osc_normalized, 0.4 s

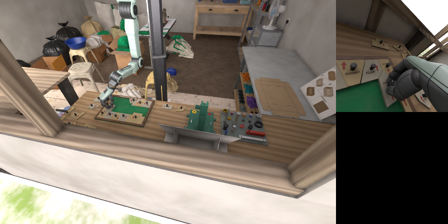R 346 366 35, 0 1 -100, 94 33 0, 5, tips 20 43 149, 31 68 150, 8 66 149, -13 51 69. Base. Camera -7 1377 886, -10 -71 -70, -99 16 -2

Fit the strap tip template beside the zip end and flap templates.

[0.001, 0.000, -0.002, 0.000, 0.000, 0.000, 0.77, -0.010, -0.069, 0.013, 0.008, 0.056, 0.008, 0.000, 0.037, 0.002, 0.000, 0.000, 0.000, 0.000, 0.000, 0.000]
